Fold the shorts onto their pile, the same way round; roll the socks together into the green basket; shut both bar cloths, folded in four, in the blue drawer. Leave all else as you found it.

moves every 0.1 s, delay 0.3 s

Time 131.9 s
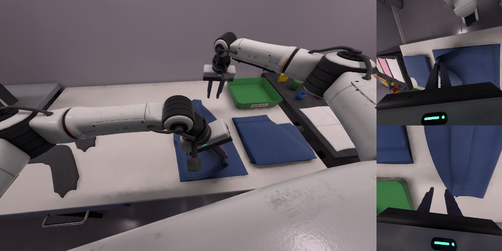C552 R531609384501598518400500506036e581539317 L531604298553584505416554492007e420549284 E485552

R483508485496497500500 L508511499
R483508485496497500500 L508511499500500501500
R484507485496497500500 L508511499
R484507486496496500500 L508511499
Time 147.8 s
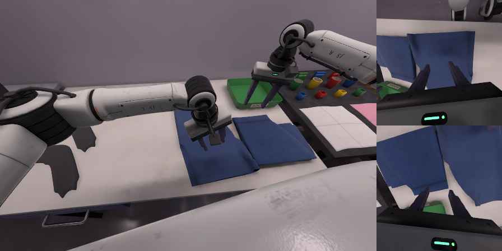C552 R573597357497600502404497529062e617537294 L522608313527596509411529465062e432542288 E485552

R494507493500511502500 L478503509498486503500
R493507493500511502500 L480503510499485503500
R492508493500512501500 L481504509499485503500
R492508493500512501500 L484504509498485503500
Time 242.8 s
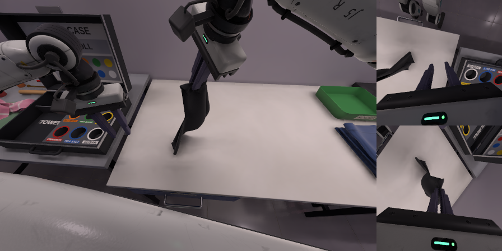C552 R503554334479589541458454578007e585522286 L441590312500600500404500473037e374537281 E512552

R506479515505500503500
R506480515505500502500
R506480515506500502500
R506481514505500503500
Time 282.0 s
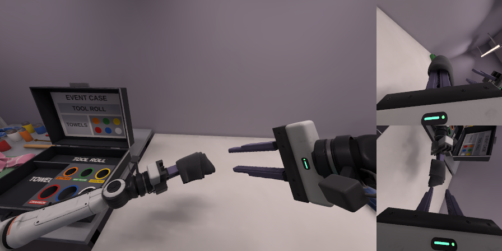C530 R532562314448561560480424561039e628550241 L508586335590500544516407468005e382583269 E512530

R517494498493497507500 L500492499516501507500
R517494498493496506500 L500492500516501507500
R516494498492496506500 L501492500516501507500
R514495499492496507500 L501492499516501508500
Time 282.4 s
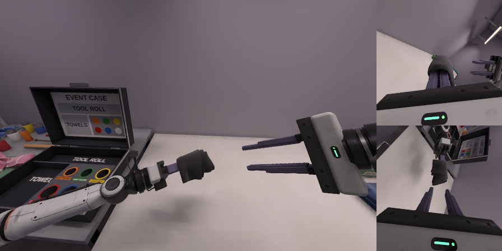C530 R540560313439562550485429569039e631550233 L508583334590500543526420446005e381579271 E512530

R513494499492497507500 L501493499517502508500
R511494499492497507500 L500492499517502507500
R509495499492496508500 L500492499516501507500
R507496499491496508500 L501493499516501507500
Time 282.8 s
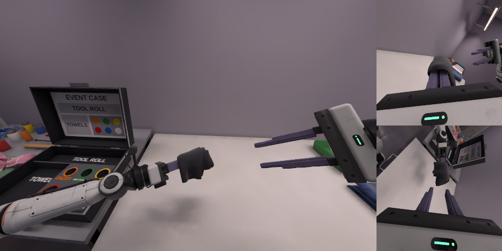C530 R547557312430560539487436576039e631550231 L509579334591500541533439428005e380576273 E512530

R504496500491496507500e498502507 L502493499516501507500
R501496500491496507500e497501510 L501492499517501507500
R500497501491496508500e496503511 L500492499517501507500
R500497502491496508500 L501493499516501507500
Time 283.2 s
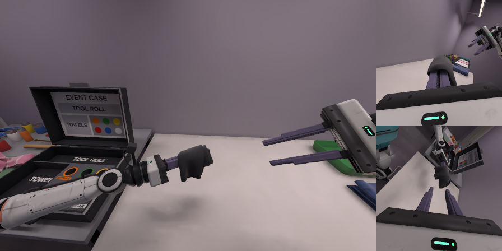C530 R550555312422556527490445583039e631552233 L509576334592500540537462415005e379573274 E512530

R500497503492496508500 L502492499516501507500
R500497503492496508500 L501492498517502507500
R499497504491496507500 L501492498517502507500
R499497505491496507500 L501493499516501506500
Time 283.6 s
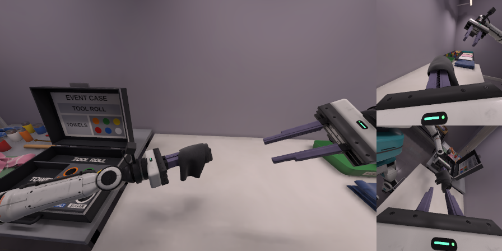C530 R550554313415550516490454588039e629553237 L509573333592500539538485409005e379570276 E512530

R499497506492496508500 L501493499516501506500
R499498506492497508500 L502492498517501507500
R498498506492497507500 L502492498517501507500
R497497507492496507500 L501492498517501506500
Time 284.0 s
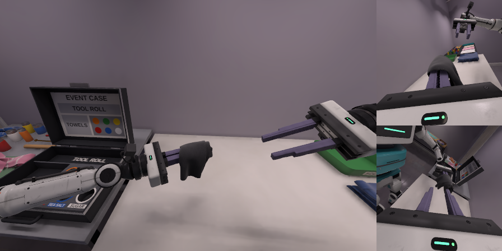C530 R550552315408539503489466594039e625556245 L510570333593500537536516408005e378567277 E512530

R496497508492496507500 L501492497517501506500
R496498508493497506500 L501493498516501506500e499489504
R496498507493497506500 L502492498516501506500e500488505
R496499507493497506500 L502492498517502506500e501491504
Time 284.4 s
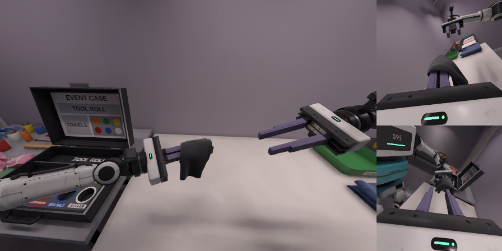C530 R549551318405530495487476596039e622557250 L510567332594500535533539414005e378563279 E512530

R495499508493497506500 L502493498517502507500e500493503
R495499509493497506500 L502493498517501506500e499494502
R494499508494497506500 L502492497517501506500e499497501
R493499508494498506500 L502492497517501506500e500503500
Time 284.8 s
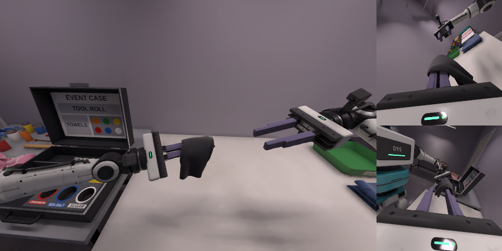C530 R547550321403520487484485598039e617559257 L511563331594500533526563426005e378559280 E512530

R493499508494498505500 L503492496517502506500e502513498
R493500509494497505500 L502493497517501506500
R493500509494497505500 L501493499517500505500e500497502
R492500508495498505500 L502492498518501505500e499488503
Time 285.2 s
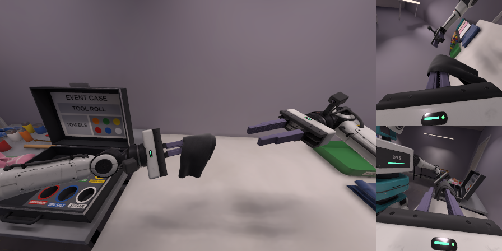C530 R544550325402508481481494598039e610561264 L512559330595500531517583447005e378560280 E512530

R495499504497499503500 L502492497517501506500e499489504
L502492497517501506500e500490504
L502492497517501505500e500491503
L502493497517501505500e500491503
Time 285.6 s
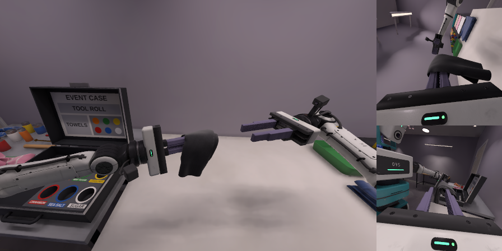C530 R541550328403500477477500597039e604561269 L512556329595500530509595470005e378557281 E512530

L502493497517501505500e500491503
L502492497517501505500
L503492497517501505500
L503493497517501505500
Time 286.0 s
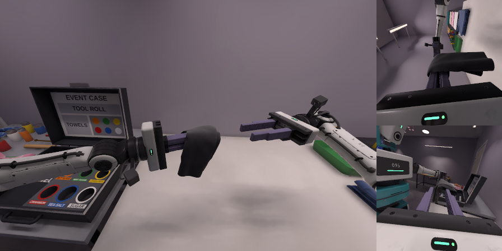C530 R541550328403500477477500597039e604561269 L513553328596500529502600493005e378554282 E512530

L502493496518502505500
L502493496518502505500
L502492497517501505500
L503493496517501505500
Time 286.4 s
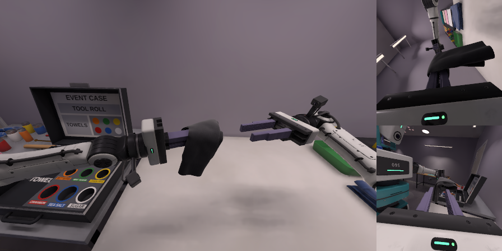C530 R541550328403500477477500597039e604561269 L514550326596500527494597522005e378549283 E512530

L503492496517501504500
L503492496517501504500
L502492497518501504500
L502493497518501504500
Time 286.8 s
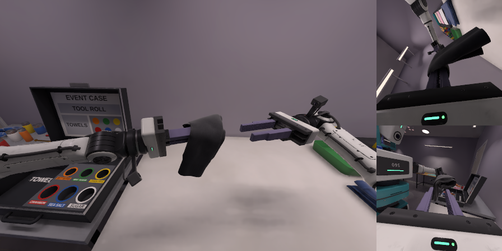C530 R541550328403500477477500597039e604561269 L515547325597500525488589544005e379546284 E512530

L503493496517501504500
L503493496516501504500
L501495498510501503500
hold
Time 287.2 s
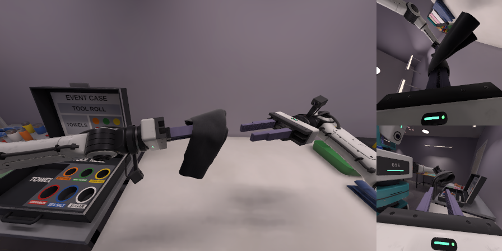C530 R541550328403500477477500597039e604561269 L517543323597500523484571568005e379544285 E512530

hold
hold
L500500500514500503500
L500500500529500506500
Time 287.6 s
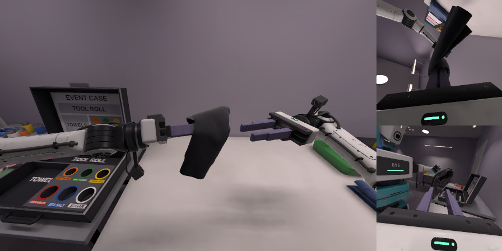C530 R541550328403500477477500597039e604561269 L517542323597500522483565574005e379541285 E512530

L500500500533500507500
L500500500533500508500
L500500500533499508500
L500500500533499508500
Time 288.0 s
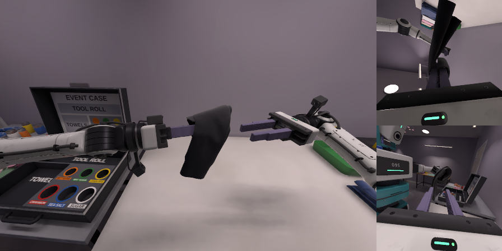C530 R541550328403500477477500597039e604561269 L517542323597500522480541589005e379542285 E512530

L500500500532500507500
L500500500532500507500
L500500500533500508500
L500500500533500508500
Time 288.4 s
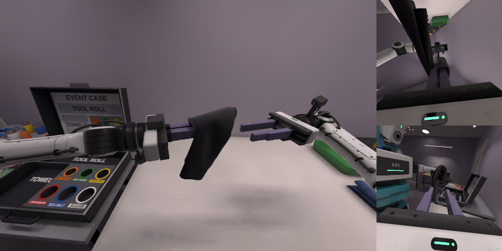C530 R541550328403500477477500597039e604561269 L517542323597500523477484596005e379542285 E512530

L500500500533500507500
L500500500532500507500
L500499500532500508500
L500500500533500508500
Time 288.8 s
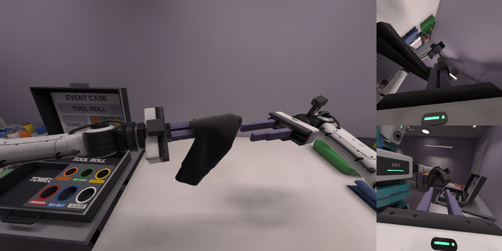C530 R541550328403500477477500597039e604561269 L517542323597500523482437576005e379542285 E512530

L500500500533500507500
L500500500532500507500
L500500500532500508500
L500500500533500508500
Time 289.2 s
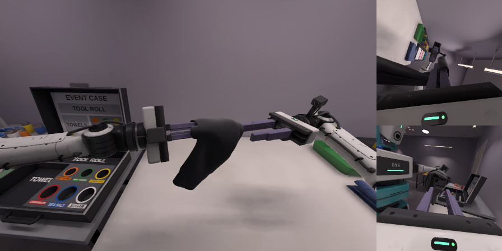C530 R541550328403500477477500597039e604561269 L517542323597500522492407536005e379542285 E512530

L500500500533500507500
L500500500532500507500
L500499500532500507500
L500499500533500507500
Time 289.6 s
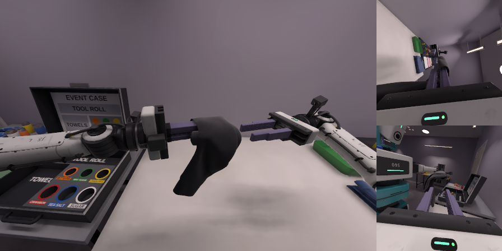C530 R541550328403500477477500597039e604561269 L517542323597500522502400493005e379542285 E512530

L500500500533500507500
L500500500533500508500
L500500500533500508500
L500500500532500507500
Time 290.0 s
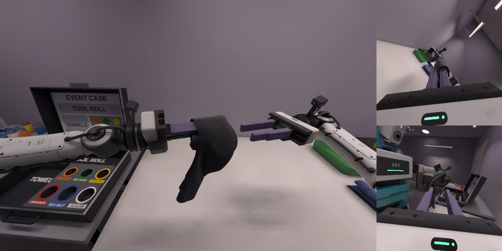C530 R541550328403500477477500597039e604561269 L517542323597500522513421441005e379543285 E512530

L500500500532500507500
L500500500533500508500
L500500500533500508500
L500500500532500507500
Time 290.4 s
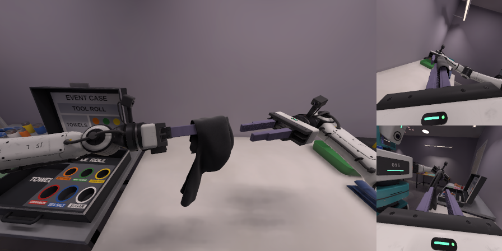C530 R541550328403500477477500597039e604561269 L517542323597500522520455413005e379543285 E512530

L500500500532500507500
L500500500533500507500
L500500500533500508500
L500500500532500508500
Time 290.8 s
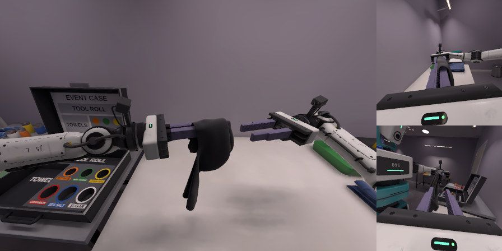C530 R541550328403500477477500597039e604561269 L517542323597500522522505403005e379543285 E512530

L500499499532500507500
L500501499533500507500
L500500500533500508500
Re500500499 L500500500532500508500e501507500
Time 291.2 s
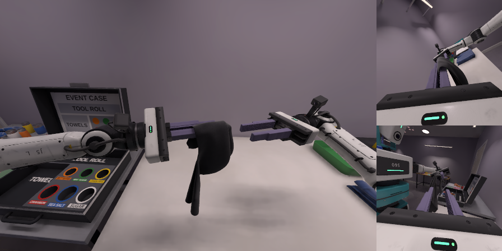C530 R541550328403500477477500597039e604561269 L517542323597500523518559421005e379544285 E512530

L501500500532500507500
L500500500533500507500
L500500500533500508500
Re500499500 L500500500532500508500e500503500
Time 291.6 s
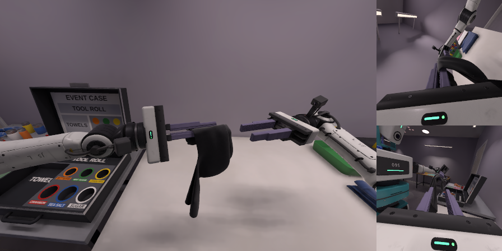C530 R541550328403500477477500597039e604561269 L517542323597500523511588454005e379546285 E512530

Re500499500 L500500500532500508500e501505500
Re500500499 L500500500533500507500e500504500
Re499500500 L500499500533501507500e500502500
Re499500500 L500500500533501508500e500502500
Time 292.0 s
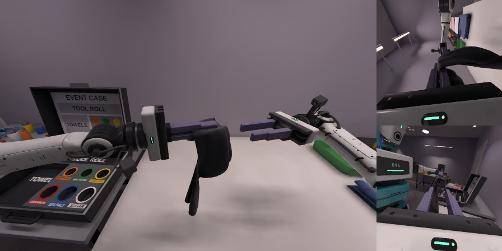C530 R541549328403500477477500597039e604561269 L517542323597500523499600502005e379547285 E512530

L500500501533500508500
L500500501533500508500e499491501
Re501499500 L500500500532500508500e499483500
Re501500500 L499500500532500508500e499479500
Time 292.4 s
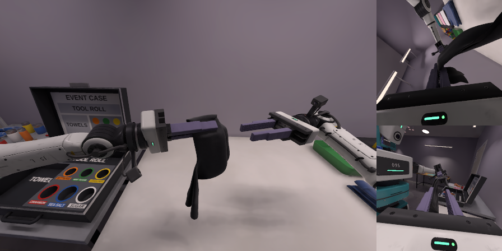C530 R541550328403500477477500597039e604561269 L517542323597500523488586550005e380548285 E512530

L499500500532500507500
L500500500532500507500
L500500500532500508500
L500500500531500508500
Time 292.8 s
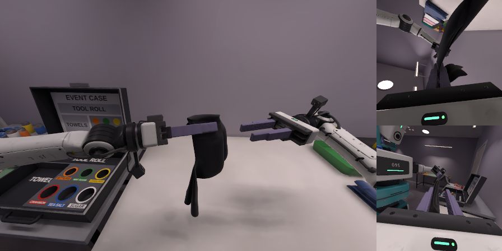C530 R541549328403500477477500597039e605561269 L517541323597500523480550584005e379542285 E512530

L500500500520500505500
L500500500508500501500
hold
L500500500500500500500
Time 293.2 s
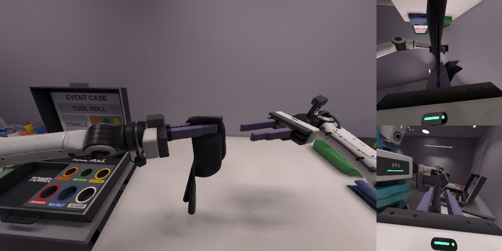C530 R541549328403500477477500597039e605561269 L517542323597500523477505597005e379541285 E512530

hold
hold
hold
hold
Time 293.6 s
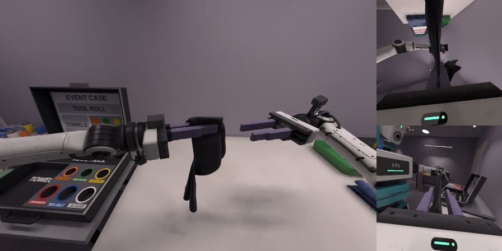C530 R541549328403500477477500597039e605561269 L517542323597500523477502597005e379542285 E512530

hold
hold
R495501499500500500490
R490501497
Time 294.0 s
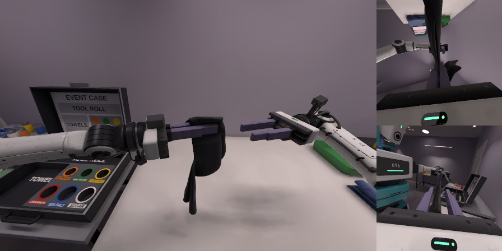C530 R541549328403500477477500597039e605561269 L517542323597500523477502597005e379542285 E512530

R488501497
R488500497
R487501497
R487501497
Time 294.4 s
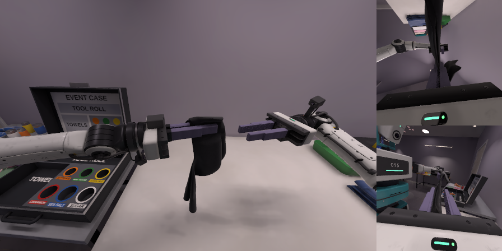C530 R538550327403500477477500597029e605562268 L517542323597500523477502597005e379542285 E512530

R486501496
R485500496
R484500496
R484500496
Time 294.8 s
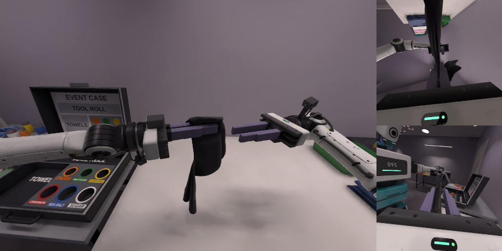C530 R533550326403500477477500597029e605563268 L517542323597500523477502597005e379542285 E512530

R484500496
R483500496
R483501496
R484501496
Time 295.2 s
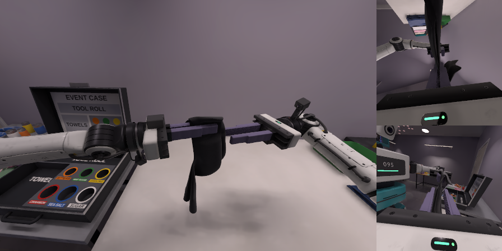C530 R526550324403500477477500597029e605565267 L517542323597500523477502597005e379542285 E512530

R484500496
R485500497
R485500497
R486500497
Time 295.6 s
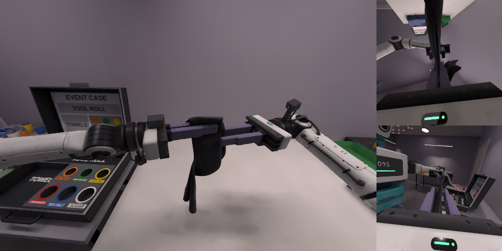C530 R518550322403500477477500597029e604567267 L517542323597500523477502597005e379542285 E512530

R487499497
R488500497
R488500497
R489500497
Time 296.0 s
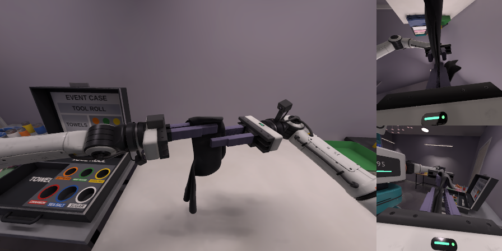C530 R512550321403500477477500597029e603568268 L517542323597500523477502597005e379542285 E512530

hold
R498500500
R500500500
hold
